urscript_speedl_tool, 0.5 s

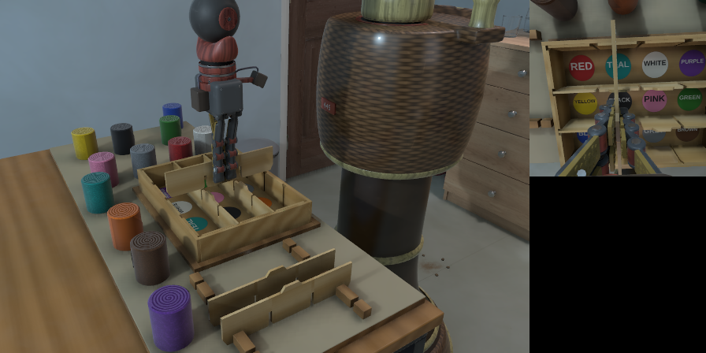R -81 377 768, 0 100 -1, -53 1 85, 3. Base. Camera 1257, 0 45 89, 100 0 0

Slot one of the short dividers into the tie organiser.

speedl(in_tool([-0.015, 0.064, 0.023, 0.00, 0.00, 0.00]), a=5)
rq_move(255)
set_base([0.000, 0.000, 0.000])
